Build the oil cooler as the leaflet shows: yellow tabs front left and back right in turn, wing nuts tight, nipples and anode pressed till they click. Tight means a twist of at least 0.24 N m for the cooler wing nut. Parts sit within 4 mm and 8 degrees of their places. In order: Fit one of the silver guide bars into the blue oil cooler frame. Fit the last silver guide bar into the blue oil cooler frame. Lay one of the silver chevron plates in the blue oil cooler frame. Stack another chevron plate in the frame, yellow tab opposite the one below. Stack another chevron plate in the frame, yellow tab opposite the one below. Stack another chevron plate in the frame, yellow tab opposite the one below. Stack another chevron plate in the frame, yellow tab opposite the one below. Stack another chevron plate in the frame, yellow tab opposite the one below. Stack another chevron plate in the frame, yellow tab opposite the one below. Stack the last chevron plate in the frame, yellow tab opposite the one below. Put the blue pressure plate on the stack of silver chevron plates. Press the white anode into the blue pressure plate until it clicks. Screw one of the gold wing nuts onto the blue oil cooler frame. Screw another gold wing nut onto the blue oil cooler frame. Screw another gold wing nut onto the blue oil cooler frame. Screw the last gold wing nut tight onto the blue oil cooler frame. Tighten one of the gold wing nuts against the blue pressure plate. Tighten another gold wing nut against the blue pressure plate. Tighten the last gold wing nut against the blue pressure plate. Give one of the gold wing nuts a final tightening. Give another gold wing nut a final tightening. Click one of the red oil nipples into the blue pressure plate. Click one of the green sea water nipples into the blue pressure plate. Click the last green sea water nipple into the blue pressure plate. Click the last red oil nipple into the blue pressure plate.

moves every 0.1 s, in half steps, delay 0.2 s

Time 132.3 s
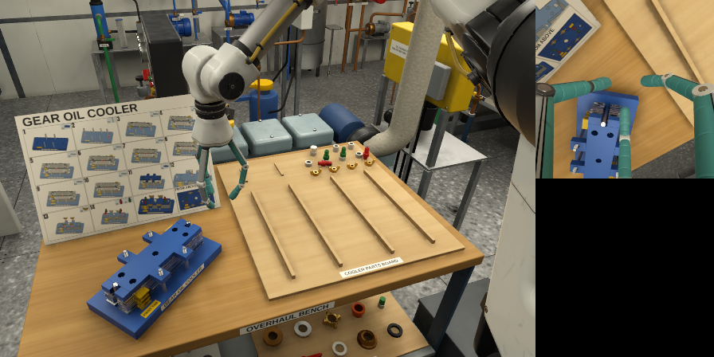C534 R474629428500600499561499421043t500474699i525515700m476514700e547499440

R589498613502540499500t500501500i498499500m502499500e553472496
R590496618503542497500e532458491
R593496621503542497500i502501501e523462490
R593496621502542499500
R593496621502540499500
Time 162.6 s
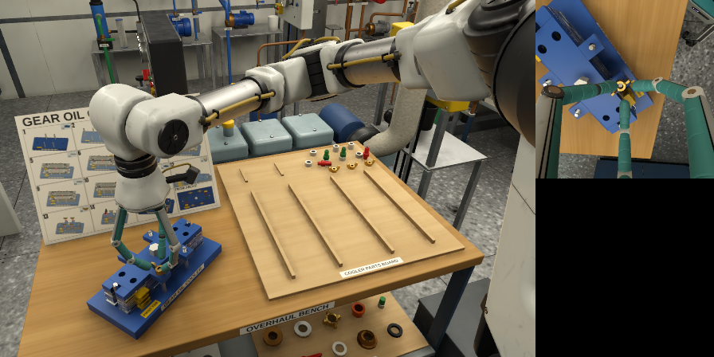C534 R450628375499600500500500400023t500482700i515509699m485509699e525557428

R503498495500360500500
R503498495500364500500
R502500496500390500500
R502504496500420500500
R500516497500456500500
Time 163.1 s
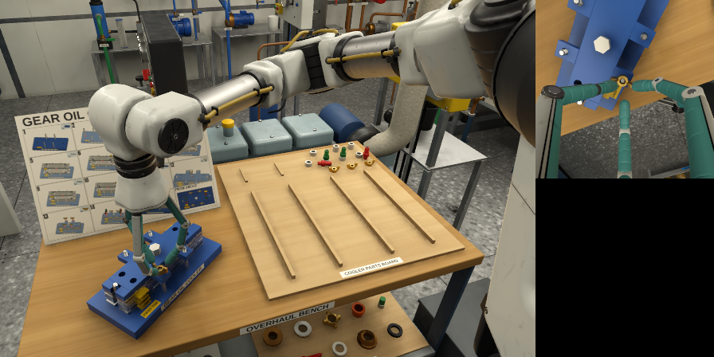C534 R451628374500600499587500451023t500482700i515509699m485509699e524554429

R502526496500488500500
R500524497501542502500e502506499
R496510498501592502500e503510497
R492500499501624502500e502514496
R492498499500634500500
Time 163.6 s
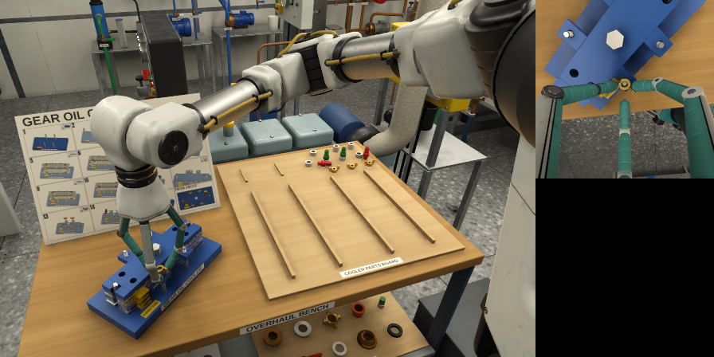C534 R450632374500600499595500468023t500482700i515509699m485509699e524554429

R494498502500636500500
R494498505500638500500i498500500
R497498505500638500500
R498498507500638500500t500499499
R501498507500638500500i498500499
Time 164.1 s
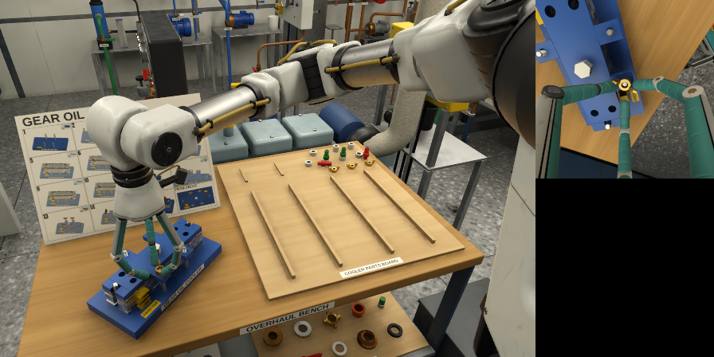C534 R448633375500600500513500401024t500482700i517509700m485509699e524558427

R501498507500638500500
R504498507500638500500e509514498
R505496506500636500500t500503499i494496498m505497498
R508496503502636499500t500510497i486492495m513492495
R510496502502638499500t500516495i478488492m520488492
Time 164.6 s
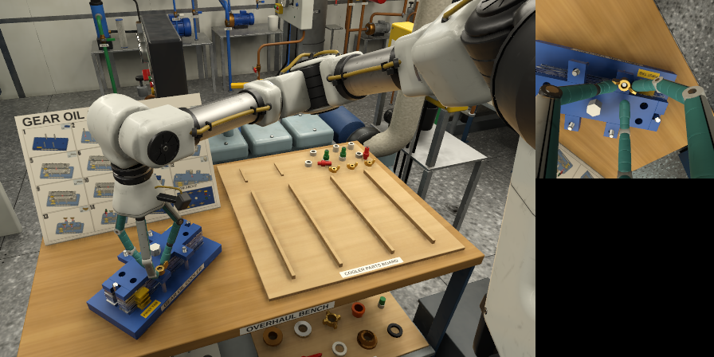C534 R448633377500600500420500440023t500482699i516509699m485509699e525563426

R510498502500638500500t500507498i489494496m507496498
R511498504501638502500t500500501i496497499m496503503
R511498504501638502500t500499501i499497500m492505504
R513500499500638500500t500498501i498499499
R512500495500638500500t500497501i497500499m496502501e514526488
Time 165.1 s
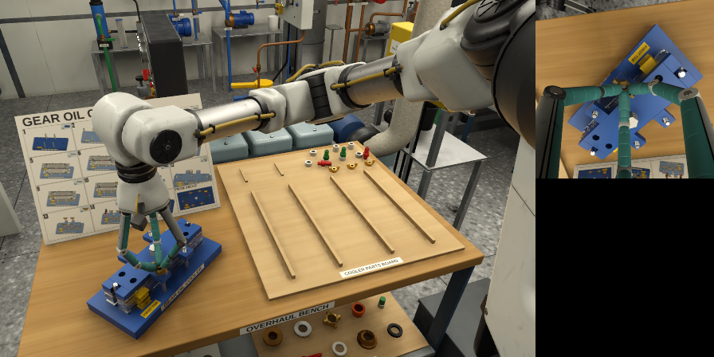C534 R449633378500600500405500531003t500489697i509506698m498500694e528568424

R512500492500636500500i495501499e512528487
R511500491502636499500t500496501i496501499m498501501e510530484
R511500488500638500500i498499500m498502501
R507500486500638500500i499500500m497502501
R505500485500630500500t500496502i499500500
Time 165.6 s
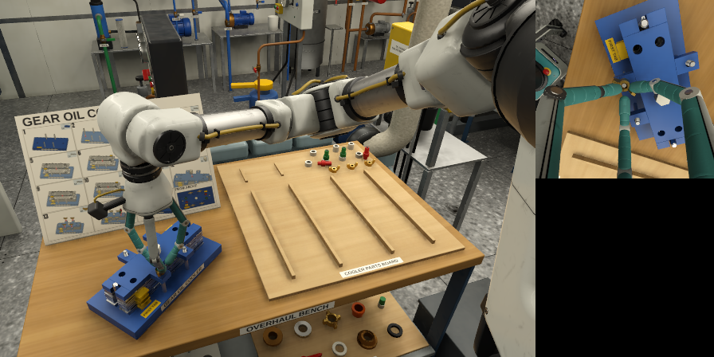C534 R451633377500600500492500600012t500489697i512507699m490505698e530574421

R502500487500590500500t500496502i499501500
hold
R502500496502512499500m499501500
Rt500498500
hold
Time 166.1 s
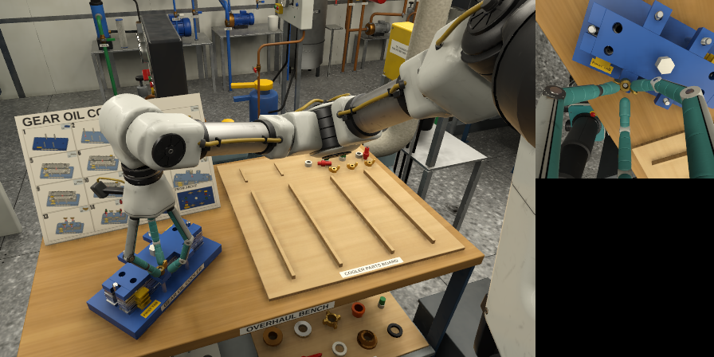C534 R452633376500600499559501581017t500486699i515507700m488507698e532582416

R502496496500496500500
R502484499500478500500m499500501
R503472500500452500500
R500470500500416500500i498500499e492456531
R499478498500388500500t500498501i501501500m498501500e489434545
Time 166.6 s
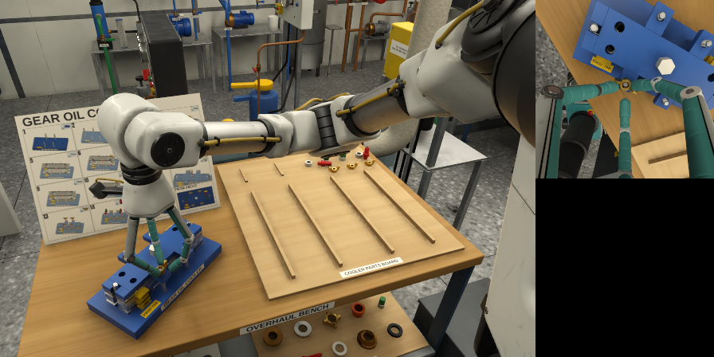C534 R452632376501600500553500585020t500484699i515508700m486508699e531582416

R496488498500370500500e489434542
R499494498500366500500e494448532
R499496498499364498500
R499496498497364500500
R497498497499364498500
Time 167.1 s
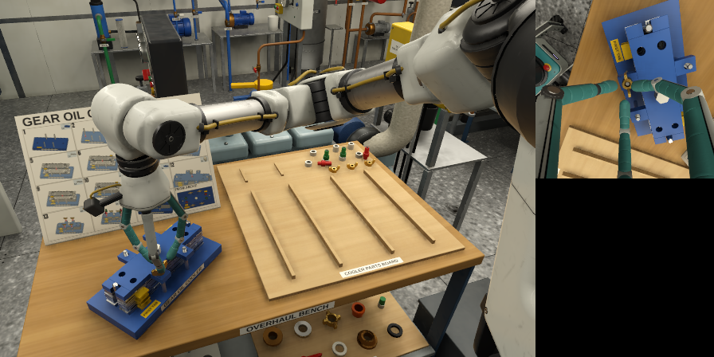C534 R451629376501600501477499597023t500482700i515508700m484509699e528570423

R497498497498364501500
R497498497500364500500
R499496498500364500500
R500498497500364500500
R497496497500364500500
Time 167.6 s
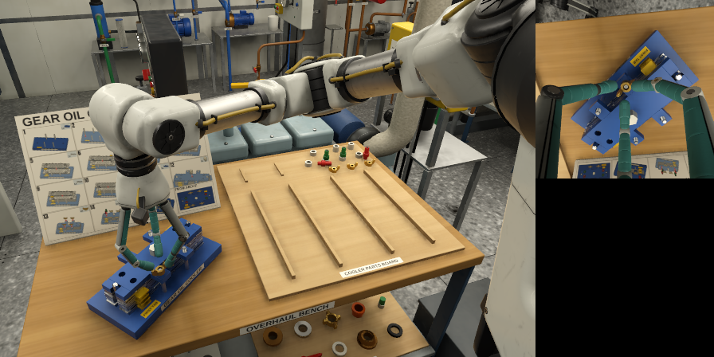C534 R450628376500600500404500528023t500482700i515508700m484509699e527565425

R497496497500364500500e498472513
R497496497500364500500
R499498498500364500500
R499498498500364500500
R497496497500364500500
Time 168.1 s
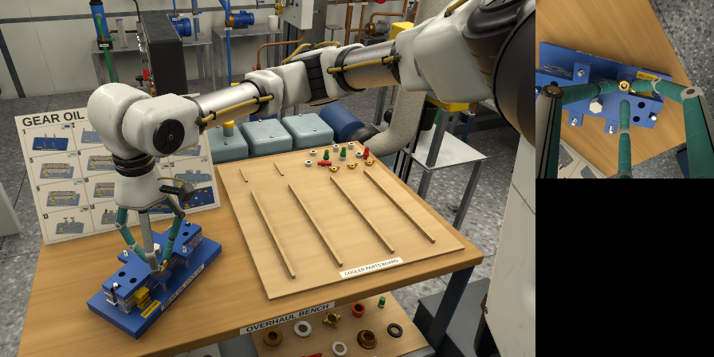C534 R449628376500600501436500423023t500482700i515508700m484509699e525559427

R497498497500364500500
R497498497500364500500
R499498498500364500500
R499496498500364500500
R499496498500364500500
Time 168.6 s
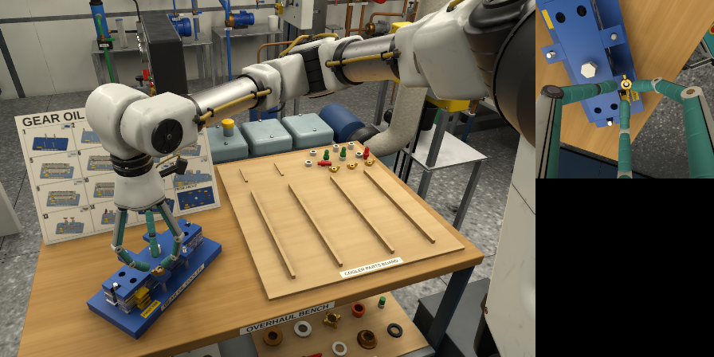C534 R449629376500600500525500403023t500482700i515508700m484509699e524555428

R497498497500364500500e495478507
R497498497500370500500
R499500498500392500500
R500504497500420500500
R503516497498454501500
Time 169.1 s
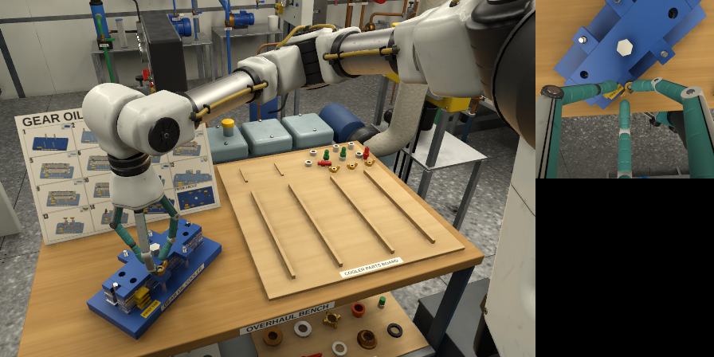C534 R448629376500600500598500482023t500482700i515508700m484509699e523551429

R503526497498488501500
R503522500500542500500
R501510504501590502500
R502502506501622502500
R507500508500632500500
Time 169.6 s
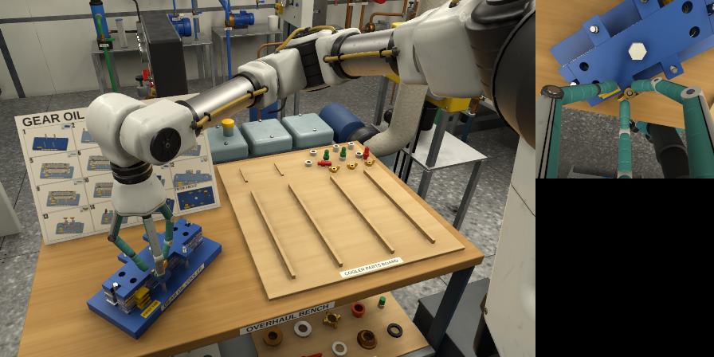C534 R448633376500600499600500494023t500482700i515508700m484509699e523552429

R510498505500634500500i500502500
R511498504500636500500i500503500m501498500
R511498501500636500500i500504500e513510502
R511498501500636500500
R511498498500634500500
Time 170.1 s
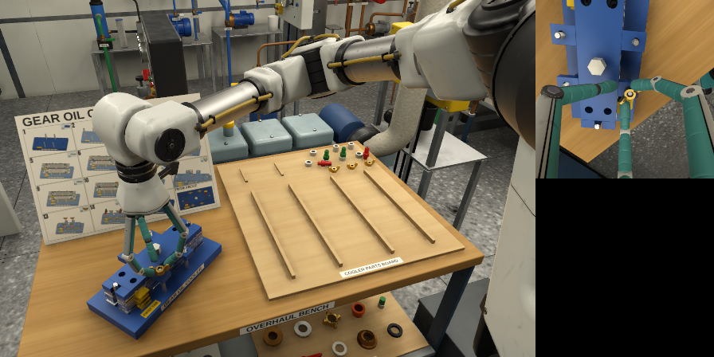C534 R449633378499600500547500412023t500482700i515507699m484510700e525556429

R512498495500634500500i500504501m502498500
R510498494500634500500i500504501
R511498491500636500500
R509498489500636500500i500504500
R506498489500636500500
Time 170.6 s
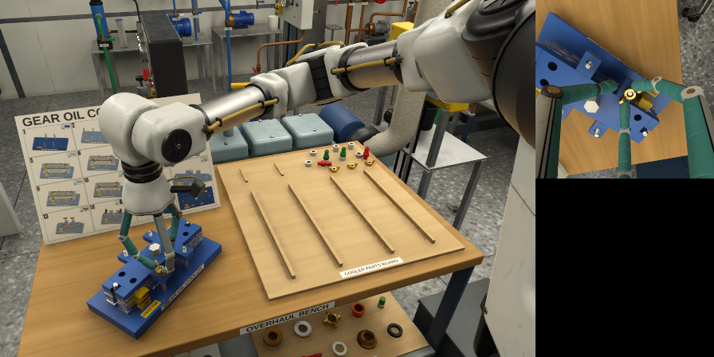C534 R451633378499600500448500415023t500482700i515508700m484509700e528559429

R505498488500634500500i501504500m502499499e503518492
R502498487500634500500
R501498489500634500500
R499498487500636500500
R498498489500636500500
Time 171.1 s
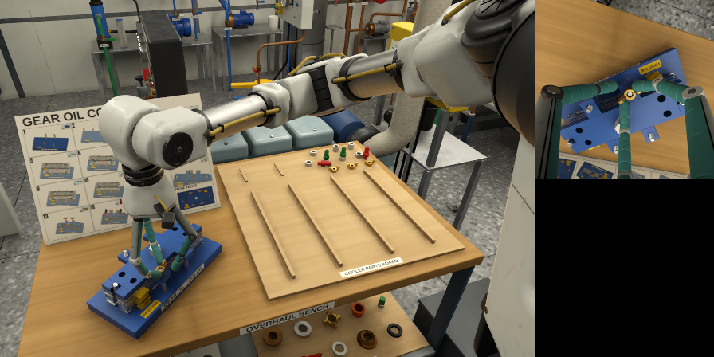C534 R452633376500600501400500492023t500482700i515509699m484509700e528564426

R495498488500636500500
R493498492500634500500i500503501m502498499
R492498494500634500500e500528482
R492498497500634500500
R492498497500636500500i500502501
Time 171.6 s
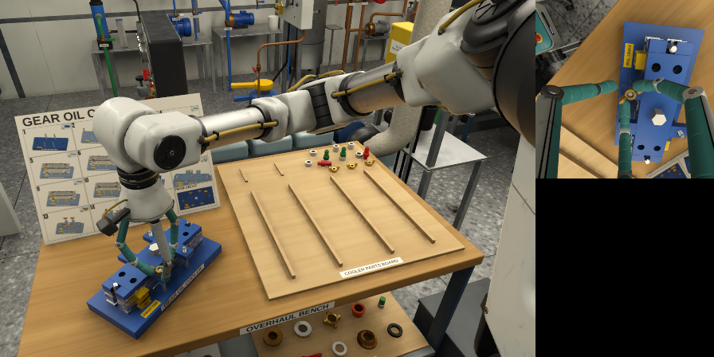C534 R451633374501600500452501588024t500482700i516510699m485509700e528572422

R492498499502636499500
R493498501502628499500
R496498501503588500500m501498499
R500498500501544502500i499502500
hold
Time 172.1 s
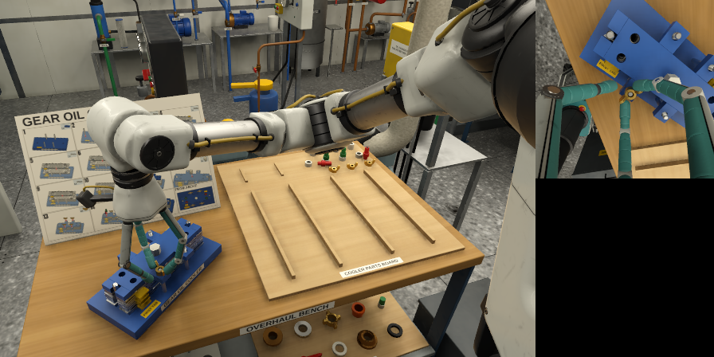C534 R449633374501600499549500587024t500482700i516510700m485509699e528580416

hold
Ri499501499
Rm501498500
hold
R503498497
hold
Rm501499500
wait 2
R505484496500478500500
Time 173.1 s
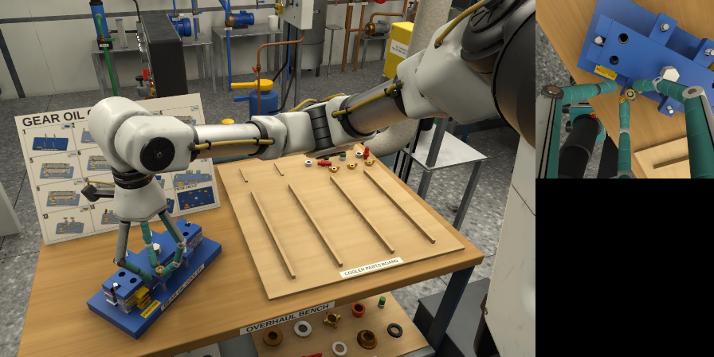C534 R449633374500600499558500581023t500482700i516509699m485509699e529581414

R506470498500450500500e494470521
R506468498500414500500i498501500e493458528
R504478499500388500500i499500500m499501500e492438542
R503490500500372500500i500499500e492436542
R503494503500366500500i501499500e495444537
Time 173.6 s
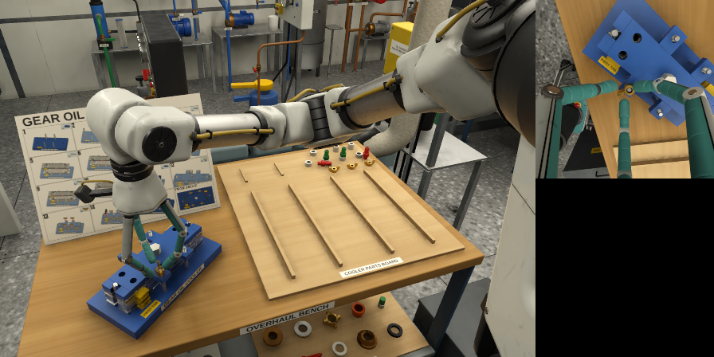C534 R449629374500600500527500596022t500482700i515510699m485508699e528578417

R504496502500364500500
R504496502500364500500
R504498502500364500500
R504498502500364500500
R503498500499364498500
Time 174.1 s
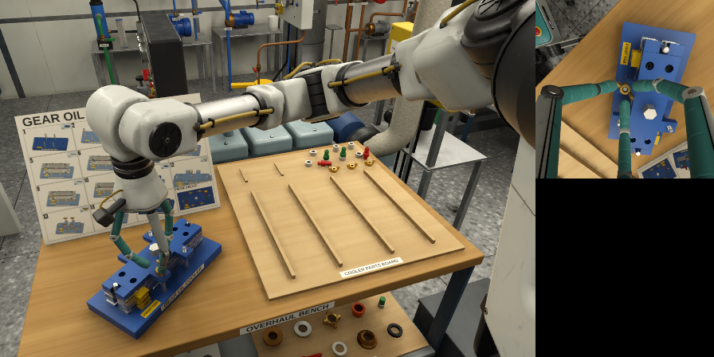C534 R450629375500600501430500572023t500482700i515509699m484509699e526567424

R503496500500366500500
R503498500500366500500
R504496502500364500500
R504496502500364500500e502470514
R504498502500364500500
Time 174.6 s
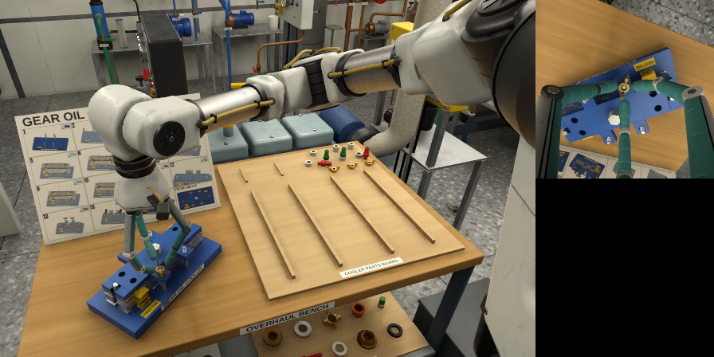C534 R450629376500600501401500486023t500482700i515509699m484509699e526562426

R504498502500364500500
R503498503500364500500
R503496503500364500500
R503496500500364500500
R503498500500364500500
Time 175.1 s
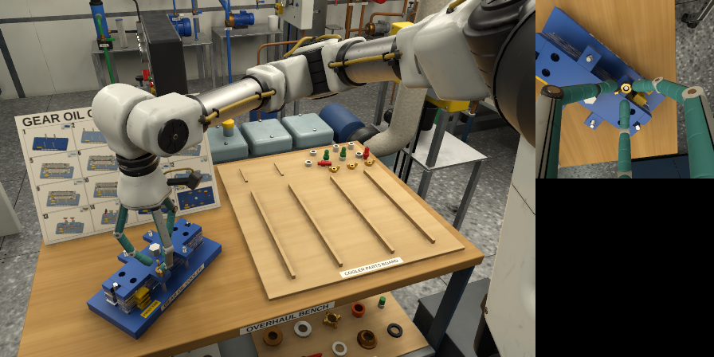C534 R450629377500600500464500407023t500482700i515509699m484509699e526556429

R503498500500364500500
R503498503500366500500
R504496502500366500500
R504498502501364502500
R503496500501368502500
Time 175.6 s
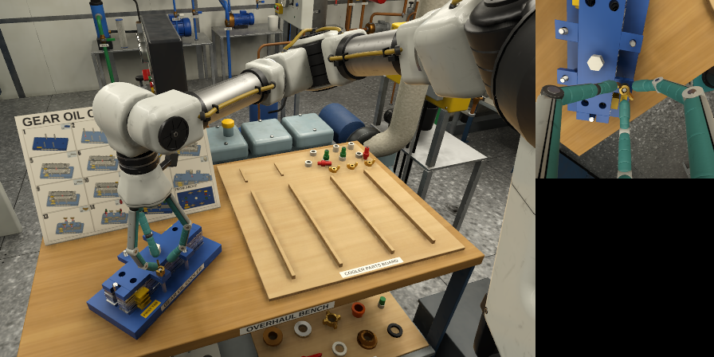C534 R450629378500600499563500422023t500482700i515509699m484509699e526553430

R503500500500392500500
R502504499500422500500
R502518499500456500500
R503526497500488500500
R506522495500540500500
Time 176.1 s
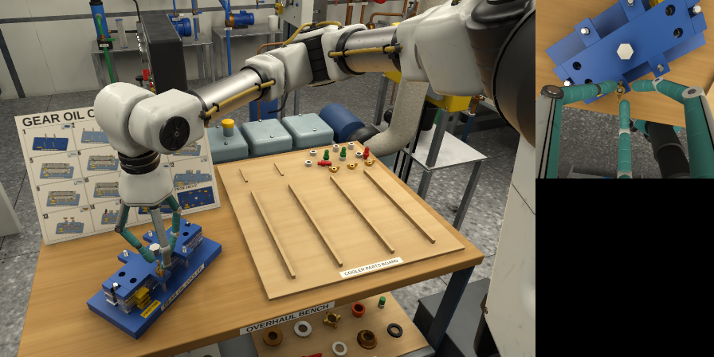C534 R451630378500600500600500505023t500482700i515509699m484509699e526550431

R508510493500590500500
R508502491501622502500
R509498489501632502500
R506498489500634500500
R504498489500636500500t500501499
